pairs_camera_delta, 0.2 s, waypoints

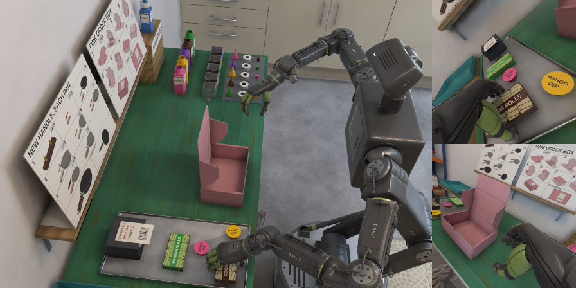R 153 -125 1767, -16 91 39, -95 -4 -31, 48, tips 15 15 124, 21 78 125, 4 79 125, -13 79 121, -28 81 109. L 36 390 1479, -7 69 72, 99 12 -2, 88, tips 15 5 124, 21 -98 125, 4 -98 125, -13 -99 121, -28 -99 105. Base. Camera 2160, 2 -69 -72

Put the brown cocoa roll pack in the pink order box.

R: position x=+0 y=+0 z=+0 grip=+1 thumb thumb_x=+0 thumb_y=+0 thumb_z=+0 index index_x=+0 index_y=+0 index_z=+0 middle middle_x=+0 middle_y=+0 middle_z=+0 ring ring_x=+0 ring_y=+0 ring_z=+0 little little_x=+0 little_y=-1 little_z=+0 | L: position x=+0 y=+0 z=-1 thumb thumb_x=+0 thumb_y=+0 thumb_z=+0 index index_x=+0 index_y=+0 index_z=+0 middle middle_x=+0 middle_y=+0 middle_z=+0 ring ring_x=+0 ring_y=+0 ring_z=+0 little little_x=+0 little_y=+0 little_z=+0 | base forward=+0 left=+0 turn_left=+0.0
